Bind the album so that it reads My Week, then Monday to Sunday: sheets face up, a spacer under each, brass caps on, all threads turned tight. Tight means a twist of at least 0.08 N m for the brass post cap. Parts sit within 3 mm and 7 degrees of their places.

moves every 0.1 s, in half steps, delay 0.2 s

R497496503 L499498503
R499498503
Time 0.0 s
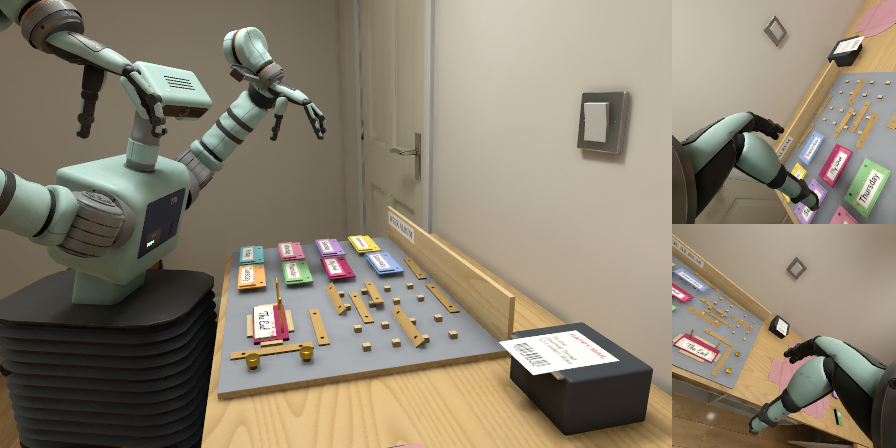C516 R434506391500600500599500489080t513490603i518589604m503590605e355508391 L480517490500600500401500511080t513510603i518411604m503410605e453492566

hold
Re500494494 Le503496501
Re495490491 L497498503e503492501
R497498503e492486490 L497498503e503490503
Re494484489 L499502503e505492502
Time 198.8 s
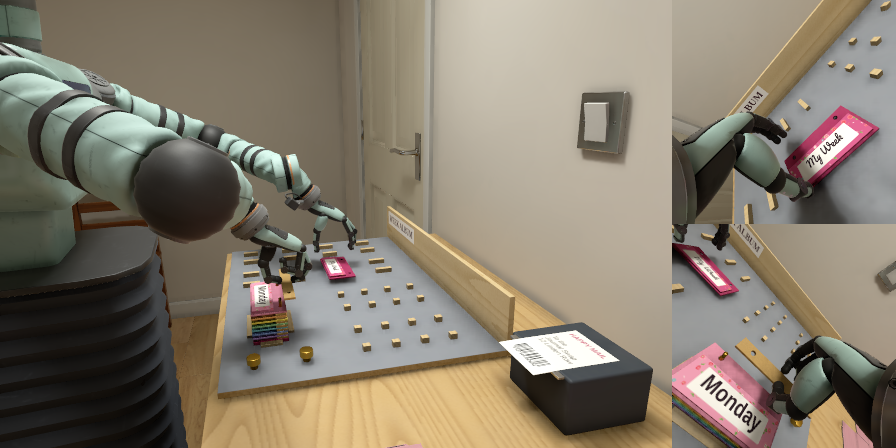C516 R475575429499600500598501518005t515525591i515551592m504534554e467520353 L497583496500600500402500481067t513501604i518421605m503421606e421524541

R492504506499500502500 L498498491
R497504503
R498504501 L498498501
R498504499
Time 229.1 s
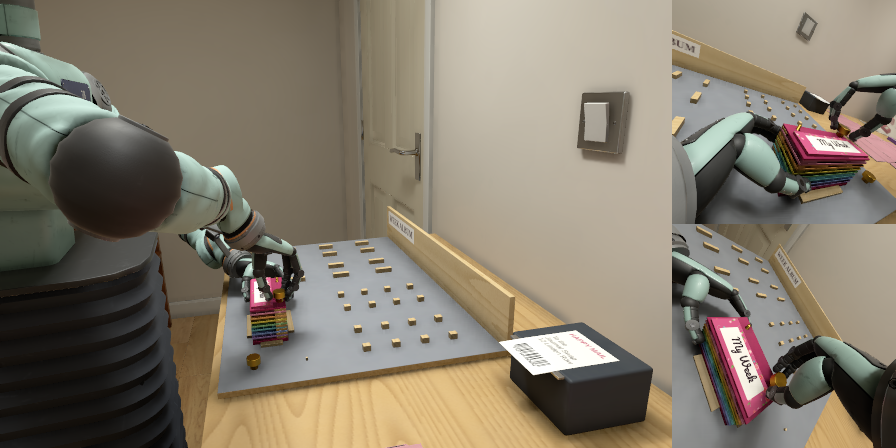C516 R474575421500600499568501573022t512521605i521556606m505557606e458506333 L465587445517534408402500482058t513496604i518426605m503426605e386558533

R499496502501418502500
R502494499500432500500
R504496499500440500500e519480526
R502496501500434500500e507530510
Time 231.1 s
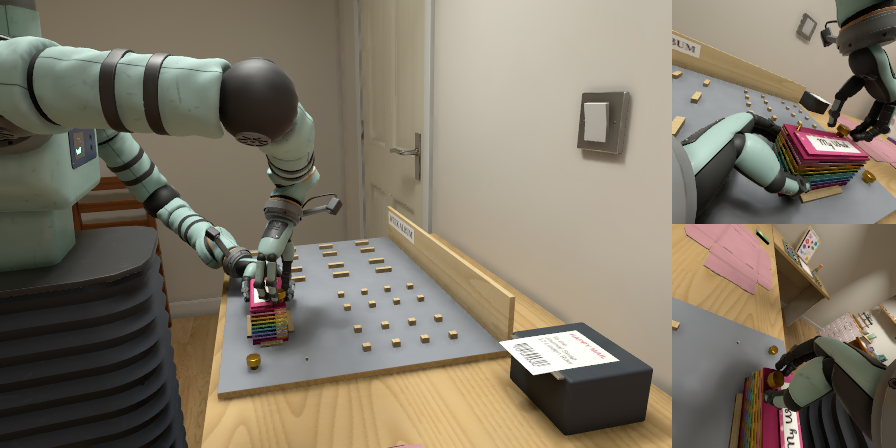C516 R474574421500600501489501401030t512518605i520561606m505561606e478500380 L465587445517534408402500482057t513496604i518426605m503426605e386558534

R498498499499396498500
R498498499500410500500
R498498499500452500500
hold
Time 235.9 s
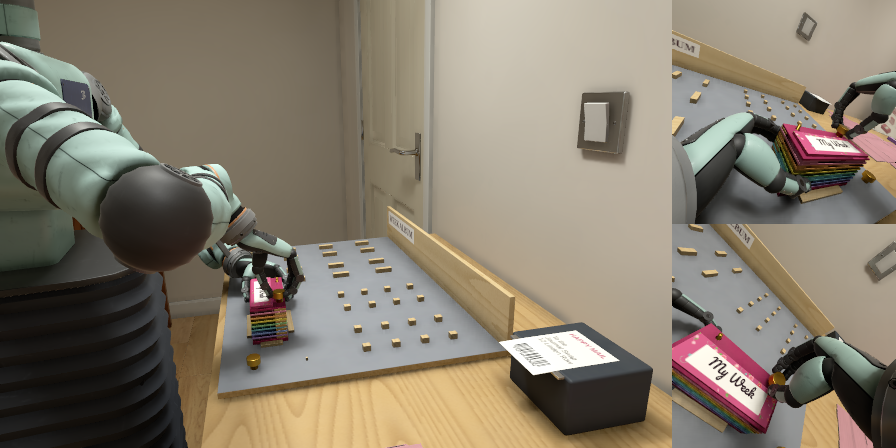C516 R474575421500600500599500513013t512526604i520551605m505553605e461523344 L465587445517534408402500482058t513496604i518426605m503426605e386558533

R498498499500448500500t500498500i500502500m500502500e494456465
R496498499500414500500t500498500i500502500m500502500
R496496499500400500500t500495500i500506500m500505500
R498496499500396500500t500494500i500507500m500506500
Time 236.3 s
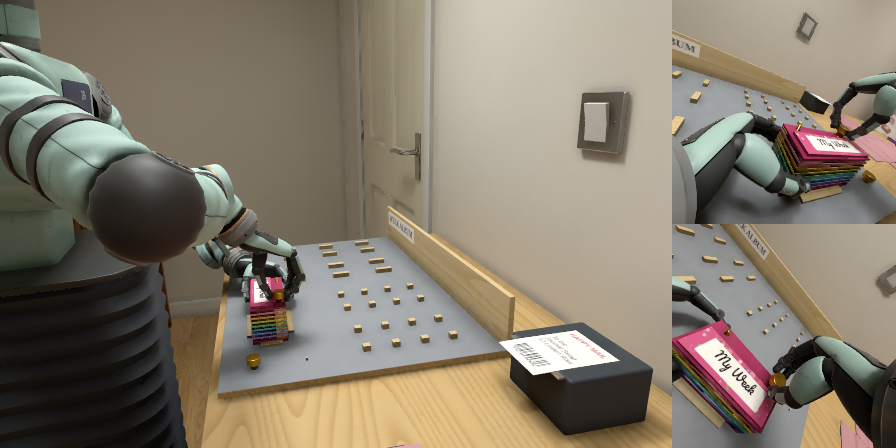C516 R474575421500600500591500541018t512524604i520554606m505555605e459514337 L465587445517534408402500482058t513496604i518426605m503426605e386558533

R498498499499398502500t501496500
R498496499501402502500m500502500e527412520
R499494502502416501500
R504494501502434499500
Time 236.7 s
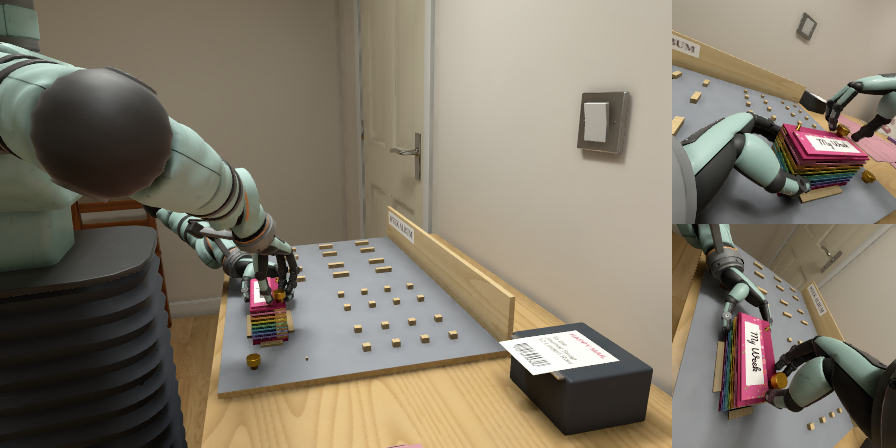C516 R473575421499600499527501596029t512519604i520561606m505561605e461497335 L465587445517534408402500482058t513496604i518426605m503426605e386558534

R504496499500440500500e519484528
R500496500498430499500
R496496501500410500500
R496496501501400502500
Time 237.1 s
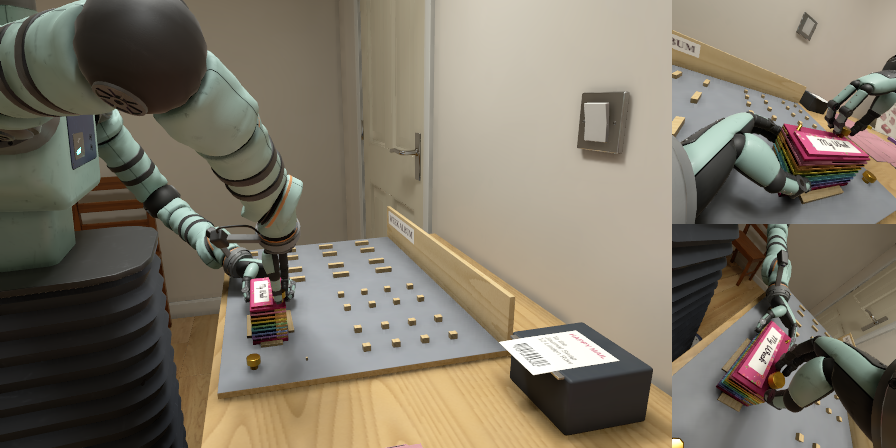C516 R475575421501600499484501599030t513519604i520561606m505561605e465492340 L465587445517534408402500482058t513496604i518426605m503426605e386558533

R497496503501398502500
R497496503500398500500
R497496503499396498500e534510576
R498498501498396499500
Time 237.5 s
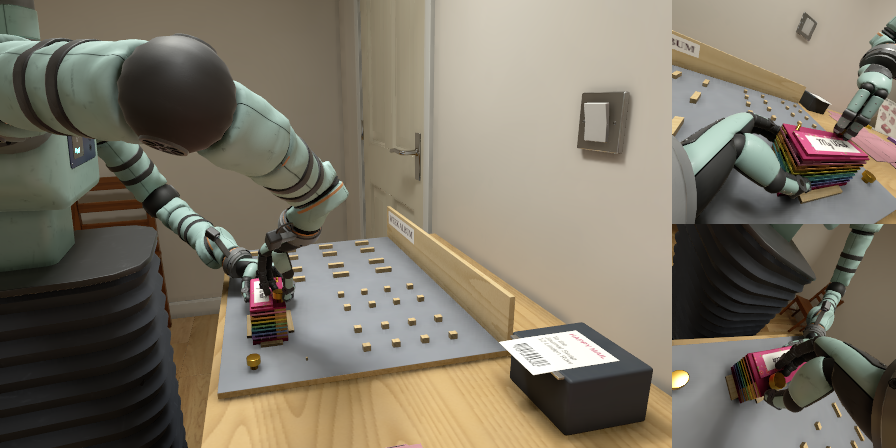C516 R474575421500600501420499560030t513519604i520561606m505561605e471500351 L465587445517534408402499482058t513496604i518426605m503426605e386558533

R498498499498398499500
R498496499499398498500
R498496499499396498500e516492573
R498498499499396498500
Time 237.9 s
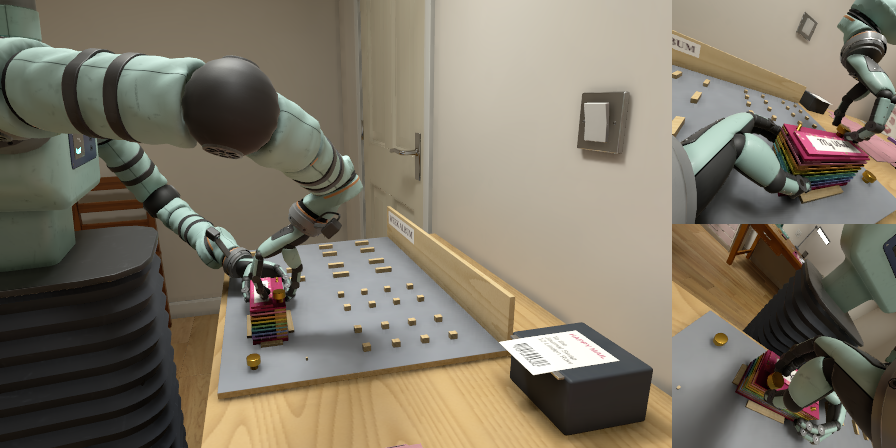C516 R474575421499600501403500476030t513519604i520561606m505561605e477501367 L465587445517534408402500482057t513496604i518426605m503426605e386558534

R498498499499396498500
R498496499499396498500e505490547
R498498499499398498500
R498498499499400498500
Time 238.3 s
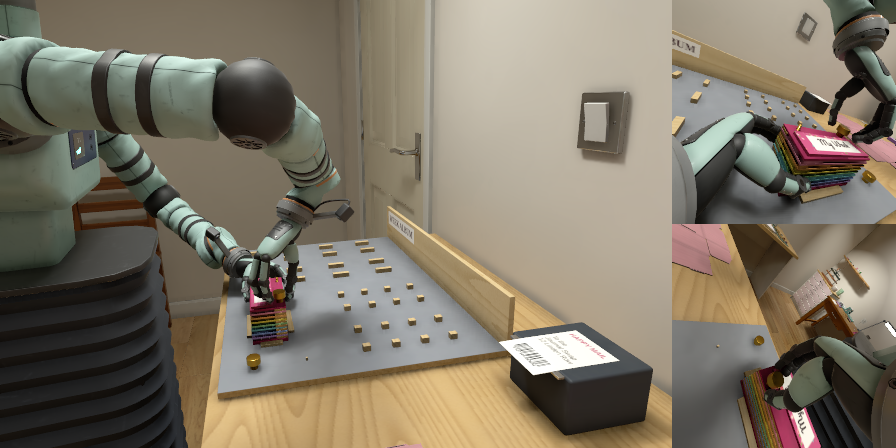C516 R474575421499600501441500419030t513519604i520561606m505561605e478499379 L465587445517534408402500482057t513496604i518426605m503426605e386558534

R498496499499398498500
R498496499501422498500
R498498499501464498500
hold
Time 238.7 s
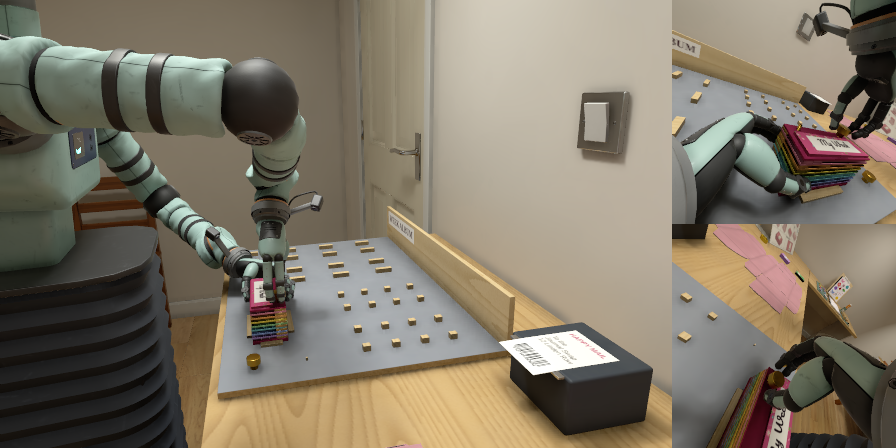C516 R474574422500600500514500401030t513519604i520561606m505561605e478500380 L465587445517534408402500482057t513496604i518426605m503426605e386558534

hold
hold
hold
hold
R497498497
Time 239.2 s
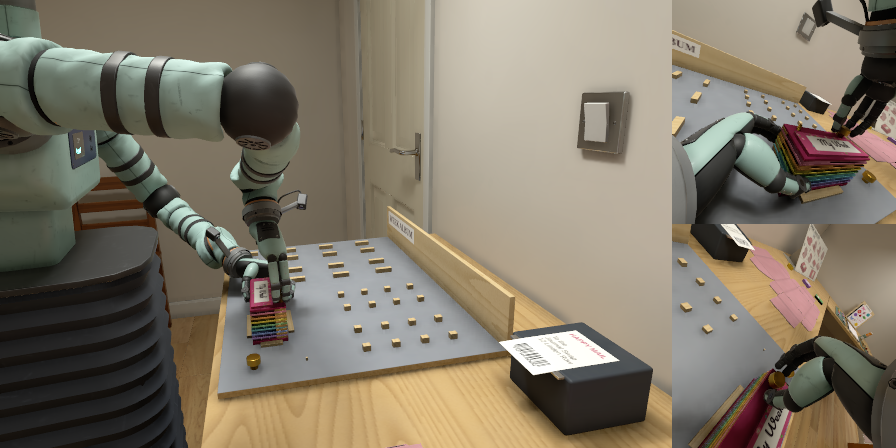C516 R474575421500600500523500403030t513519604i520561606m505561605e478501380 L465587445517534408402500482057t513496604i518426605m503426605e386558534

hold
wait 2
R499496498500502500500t500505500i500493499m500495500
hold
R498498499500504500500m500495500
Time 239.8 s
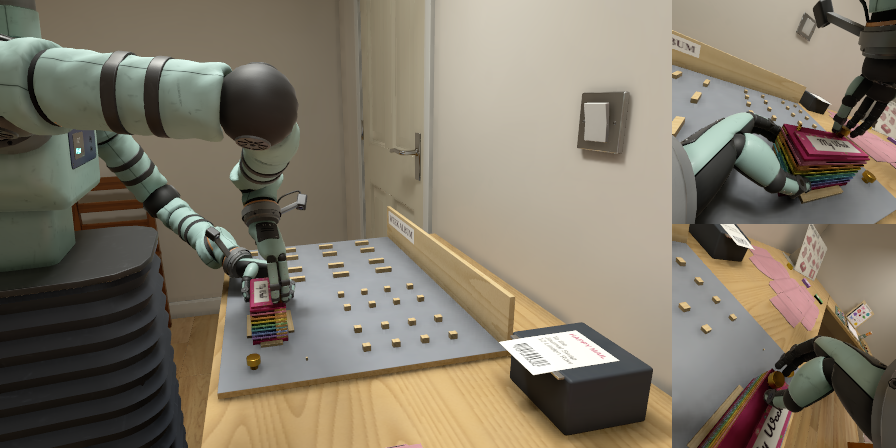C516 R474575421500600500522500402029t513519604i520561606m505561605e478501380 L465587445517534408402500482057t513496604i518426605m503426605e386558534

R498498499500504500500t500504500i499496500m500495500
R498496499500508500500i500496500m500495500
R498496499500520500500t500503500m500495500
R498498499500552500500t500498500i500501500m500495500
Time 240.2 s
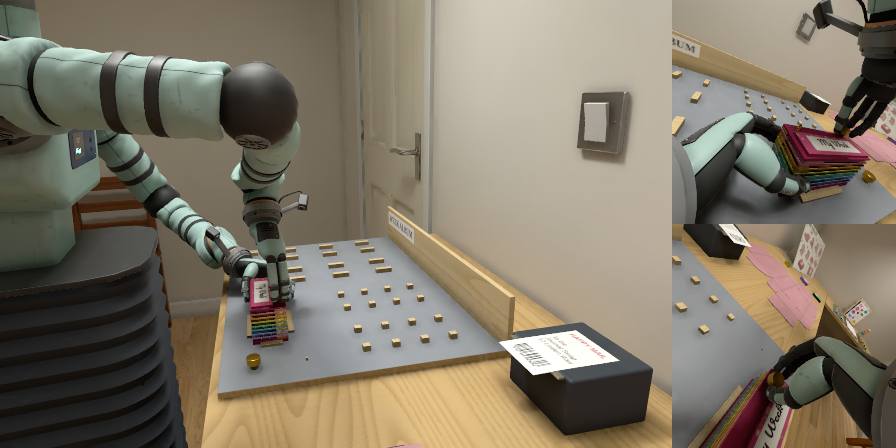C516 R474575421500600500519500402017t513524604i520554605m505554605e478500380 L465587445517534408402500482057t513496604i518426605m503426605e386558534

R498498499500584500500t501503499i499499499m500499499
R500498500500600500500t501510498i499496499m500497498
R500498500500602500500t502517495i499492498m500495497
R498498499502602501500t502516495m500494497
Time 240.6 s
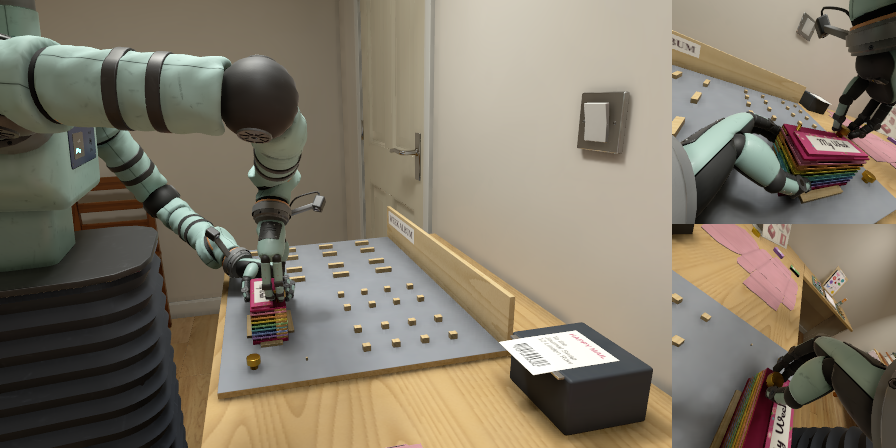C516 R474575421500600500472500404016t512523604i520553605m505551605e479498380 L465587445517534408402500482057t513496604i518426605m503426605e386558534

R499496498502602501500t503516495i498492498m500493497
R499496498500600500500
R497498497500600500500
R496498499502602501500
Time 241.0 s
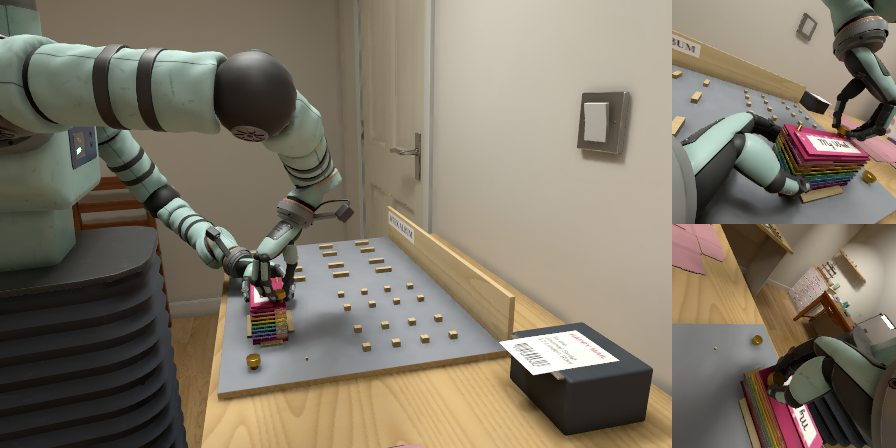C516 R474575421500600500412500453013t512526604i520552605m505551605e478498371 L465587445517534408402500482058t513496604i518426605m503426605e386558534

R496498499502602501500
R497498497500600500500
R497498497500600500500e471490427
R496498499502600499500
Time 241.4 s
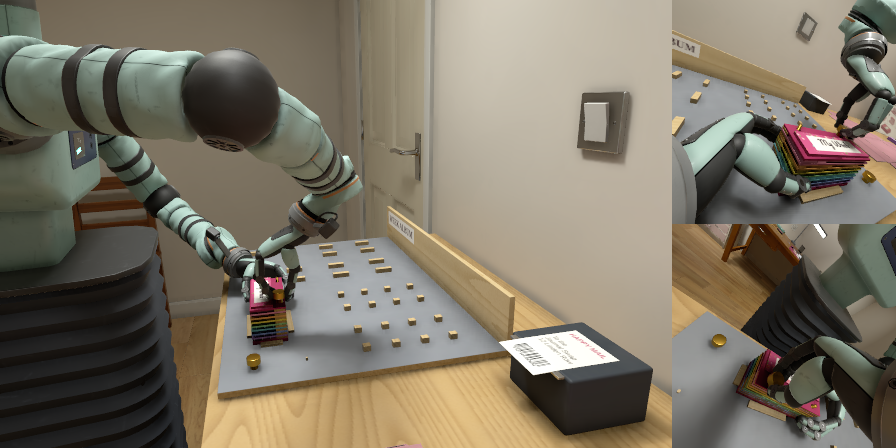C516 R474575421500600500404500529013t512526604i520552605m505551605e473499355 L465587445517534408402500482058t513496604i518426605m503426605e386558534

R496498499502602499500
R494498498500602500500e472468452
R496500499500598500500
R496500499501580498500e498440499
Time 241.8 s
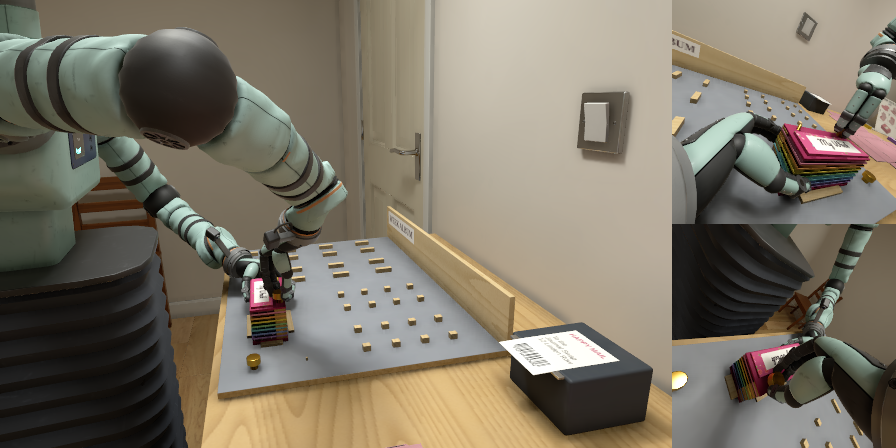C516 R475575421500600499453501588013t512526604i520552605m505551605e466493342 L465587445517534408402500482058t513496604i518426605m503426605e386558534

R492498500502558501500e498470499
R491498502502548501500e482526470
R491498502500552500500e469568456
R492500500498572499500e465586457
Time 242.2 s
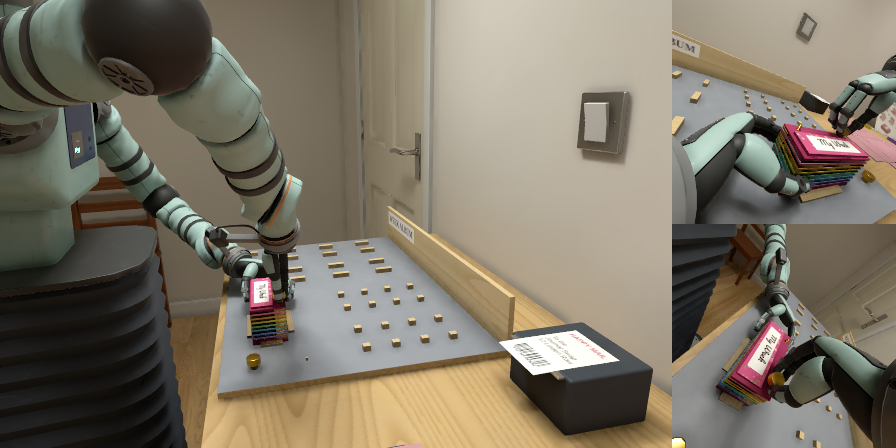C516 R474575421499600500507500600013t512526604i520552605m505551605e464489339 L465587445517534408402500482058t513496604i518426605m503426605e386558534

R494500498499592498500
R496500501501602496500
R496498501501596496500
R498498501501558496500t505515495i499491497
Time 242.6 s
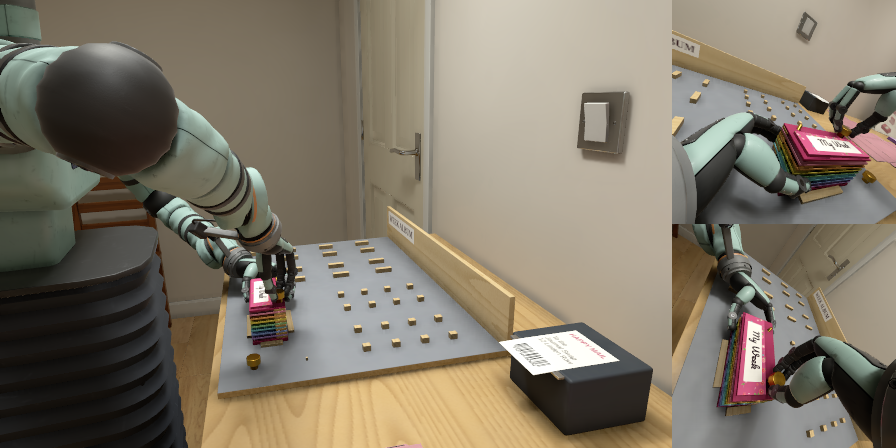C516 R474575421499600499562501578013t511526604i520552605m505552605e459506333 L465587445517534408402500482058t513496604i518426605m503426605e386558534

R497498503501520498500
hold
hold
Rt503511497i499494498m500494498
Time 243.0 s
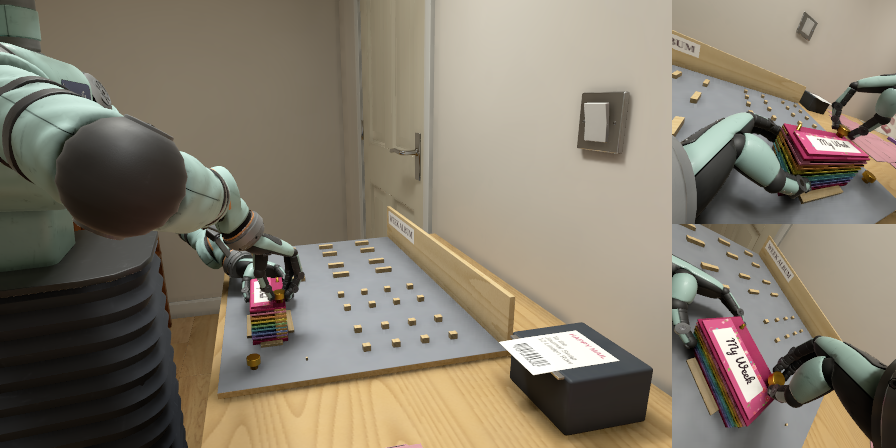C516 R474575421499600501586500551013t512526604i520552605m505551605e459513336 L465587445517534408402500482058t513496604i518426605m503426605e386558534

Rt501504499i500498499m500498499
Rt500499500i500501500m500501500
Rt500499500i500501500m500501500
Rt500498500i500502500m500502500
Rt500498500i500502500m500502500
Rt500494500i500506500m500506500
Rt501493500i499508500m500510500
Rm500508500
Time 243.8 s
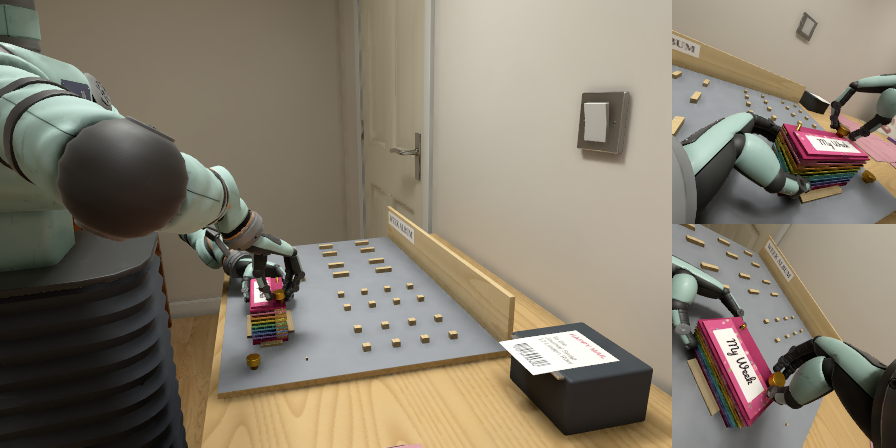C516 R474575421500600501586500551019t512523604i521555605m505555605e459513336 L465587445517534408402500482058t513496604i518426605m503426605e386558534

Rm500504500
Ri500501500
Rm500499500
R498492499
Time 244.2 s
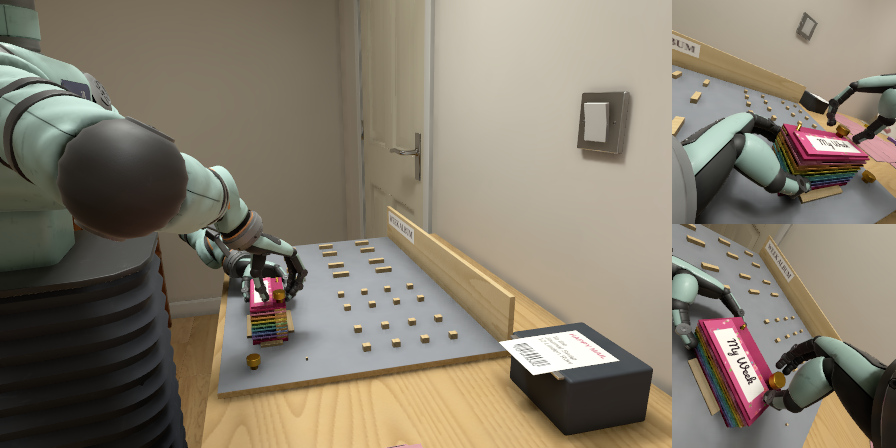C516 R474575421500600501586500551033t513517604i520562605m505563605e459513336 L465587445517534408402500482058t513496604i518426605m503426605e386558534

R497474497
R497454495498498499500
R503450484498486499500
R508458471500470500500
R497476466500452500500
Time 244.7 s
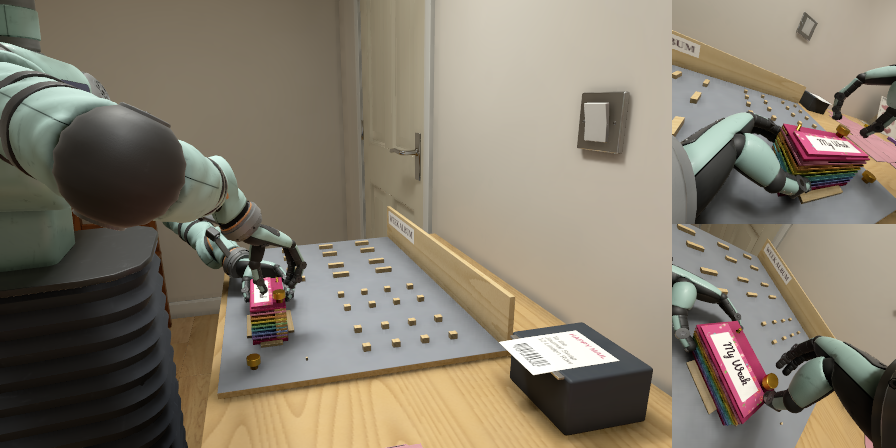C516 R474567419500600500583500555033t513517604i520562605m505562605e459506333 L465587445517534408402500482058t513496604i518426605m503426605e386558534

R479496465500438500500
R472506467500434500500
R474510468499434502500
R478516469499434502500
